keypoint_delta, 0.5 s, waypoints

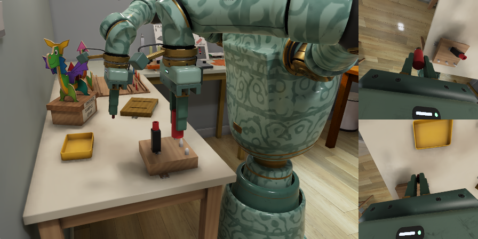R -179 279 726, -12 99 -5, -34 1 94, 9. L 3 227 530, 1 100 0, -33 0 94, 25. Base. Camera 426, 1 39 92, 100 -2 0

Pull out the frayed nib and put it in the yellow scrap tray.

R415567531456489494462489478 L500500500508500477491500524 B500500500
